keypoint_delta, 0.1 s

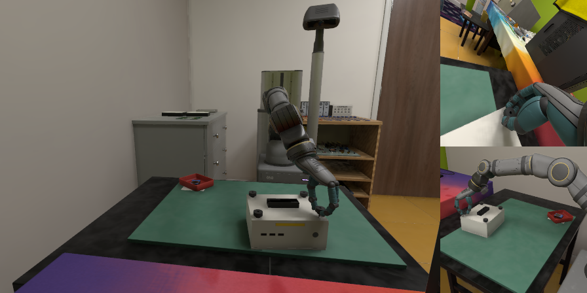R 221 245 481, 1 100 0, 47 0 -88, 14, tips 13 25 104, 20 51 106, 5 52 105. Base. Camera 1010, 0 21 98, 100 0 0

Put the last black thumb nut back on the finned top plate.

R501503501505499488493499511t501509497i499495499m500497499 B500500500
